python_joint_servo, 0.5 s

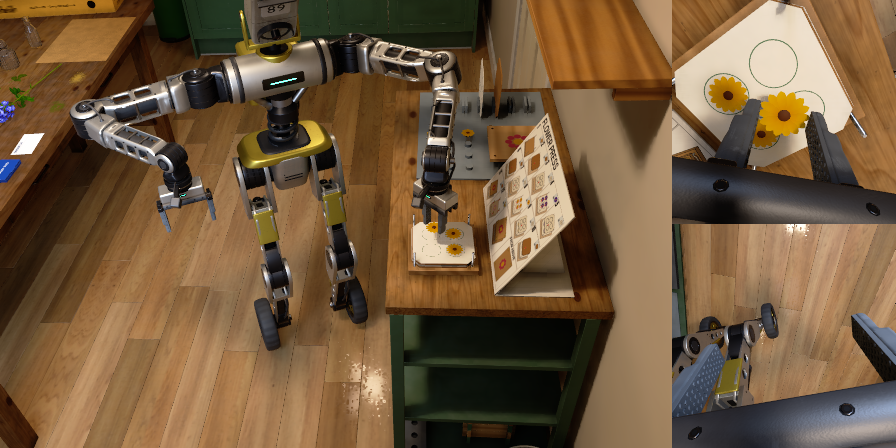R joints 92 89 -99 131 -95 85 -137, 300 -340 124, 0 0 -100, 0 -100 0, 110. L joints 98 37 -115 72 103 -74 -36, 541 258 102, -1 0 -100, -93 -37 0, 40. Torso joints 460. Base. Camera 1692 -298 1253, -72 18 -67, 31 95 -8
right.servo_j([1.605, 1.553, -1.728, 2.294, -1.652, 1.479, -2.396])
right.gripper.move(0.110)
left.servo_j([1.711, 0.647, -2.003, 1.263, 1.790, -1.286, -0.632])
left.gripper.move(0.040)
torso.move(0.460)
base.move(0.000, 0.000, 0.000)

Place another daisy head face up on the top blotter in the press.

right.servo_j([1.605, 1.553, -1.728, 2.293, -1.652, 1.477, -2.397])
left.servo_j([1.574, 0.517, -1.977, 1.063, 1.771, -1.224, -0.672])
left.gripper.move(0.038)
